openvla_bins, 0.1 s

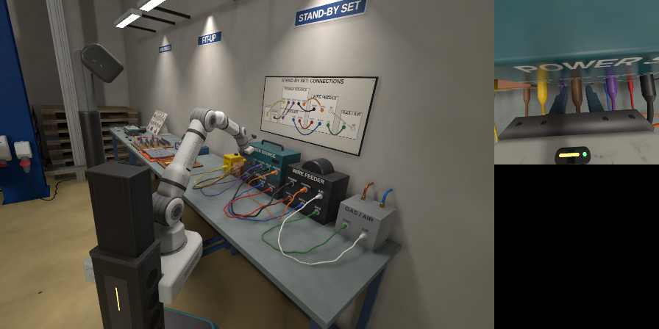R 23 -16 1460, 31 76 56, 64 27 -72, 34. Base. Camera 616, 7 -95 -31

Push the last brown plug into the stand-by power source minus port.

124 119 121 128 128 127 173 128 128 128
